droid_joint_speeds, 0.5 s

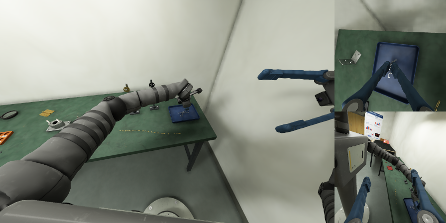R joints 30 46 21 124 -82 111 -83, 329 -227 1261, -1 98 -22, 90 11 43, 124. L joints 75 6 -83 68 -145 81 -35, 683 -76 885, 40 -19 -90, -90 -27 -34, 3. Camera 101 7 1429, 70 6 -71, 9 -100 0

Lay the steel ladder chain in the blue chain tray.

[0.00, 0.00, 0.00, 0.00, 0.00, 0.00, 0.00, 0.00, 0.00, -0.06, -0.11, -0.12, 0.10, -0.14, 0.06, 0.83]
